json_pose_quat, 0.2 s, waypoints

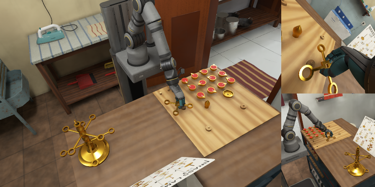R 479 31 67, 0 0 -100, 99 -14 0, 28, tips 13 18 104, 18 57 105, 3 60 105. Base. Camera 1013 -363 830, -66 24 -71, 44 89 -12
{"arm": {"position": [0.479, 0.031, 0.067], "rotation": [0.003, 0.755, 0.655, 0.000], "gripper": 0.028, "thumb": [0.013, 0.018, 0.104], "index": [0.018, 0.057, 0.105], "middle": [0.003, 0.060, 0.105]}, "base": [0.000, 0.000, 0.000]}

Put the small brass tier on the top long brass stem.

{"arm": {"position": [0.482, -0.127, 0.112], "rotation": [0.005, 0.797, 0.604, -0.006], "gripper": 0.013, "thumb": [0.014, 0.032, 0.101], "index": [0.018, 0.049, 0.103], "middle": [0.003, 0.055, 0.104]}}
